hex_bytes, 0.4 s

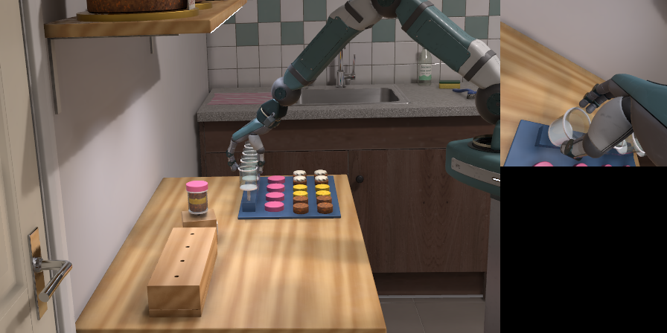R -26 517 1899, 0 100 0, -89 0 46, 60, tips 15 9 124, 21 84 126, 4 84 125. Base. Camera 643, -1 26 96, 100 3 0

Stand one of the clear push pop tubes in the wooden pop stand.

80B7FE8878008008006347FE8208018007D88008007D8800800800800
